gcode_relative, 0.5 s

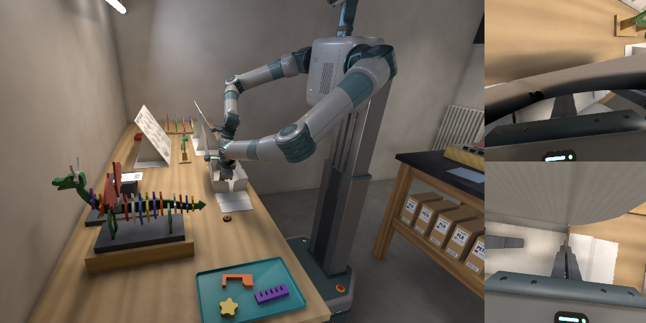R 542 -201 914, 27 -1 -96, -4 -100 0, 3. L 550 -76 897, -1 -57 -82, -2 -82 57, 0. Base. Camera 786 983 1478, -28 -87 -40, -96 29 4

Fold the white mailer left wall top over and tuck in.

T1 G91 G1 X0.4 Y0.4 Z-2.0 A0.0 B0.0 C0.0 S0.0
T2 G91 G1 X-0.3 Y2.9 Z4.8
M100 (base) 0.1 0.1 0.0
